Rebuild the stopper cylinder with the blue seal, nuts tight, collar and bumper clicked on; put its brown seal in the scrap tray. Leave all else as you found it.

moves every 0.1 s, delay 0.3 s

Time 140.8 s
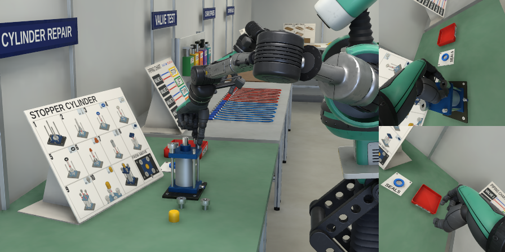C513 R530576716500600500402500519023t515520624i515573625m506544575r490540566l478539560e622558753 L508597630500600500532500405009t515470624i515436625m507456565r491459557l479460552e547530531

L500500500500451501500
L500500500500445501500
L500500501500441500500e481489549
L500500501499440500500
L501500501499439500500e487490560
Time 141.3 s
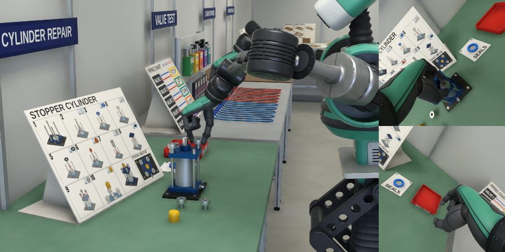C513 R529576715500600500402500519023t515520624i515573625m506544575r490540566l478539560e622558753 L508597629501600501593500463009t516470624i515437625m507455563r490457556l478458550e544529535

L501500501499439500500
L501500502498439500500e495497555
L501500502498440500500e502490553
L501500501499440500500e503495544
L501499501500457500500
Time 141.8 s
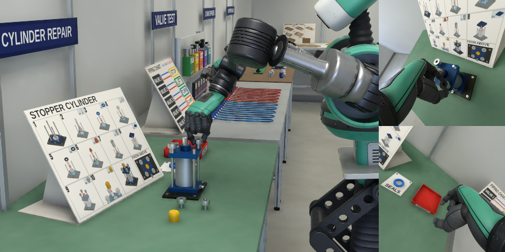C513 R530576716500600500402500519023t515520624i515573625m506544575r490540566l478539560e621559753 L508597629500600502574499567009t515470624i515437625m507455563r490457556l478458550e536525562

L500500501499481499500
L500500501
hold
Lt503485496i502515495
L500499501500505500500t501493498i501507498
